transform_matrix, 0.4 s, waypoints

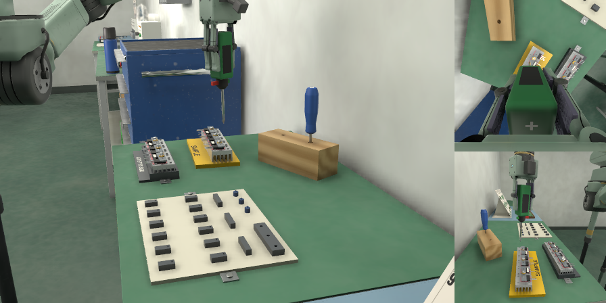R 654 162 1005, 1 0 -100, -89 -46 -1, 42. Base. Camera 426 -915 1130, 21 93 -30, 98 -22 -1
matrix: 0.456 -0.890 0.009 0.654 -0.890 -0.456 0.000 0.162 0.004 -0.009 -1.000 1.005; gripper: 0.042
base: 0.000 0.000 0.000

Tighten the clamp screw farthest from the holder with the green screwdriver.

matrix: 0.456 -0.890 0.000 0.525 -0.890 -0.456 -0.003 0.220 0.003 0.001 -1.000 0.998; gripper: 0.033
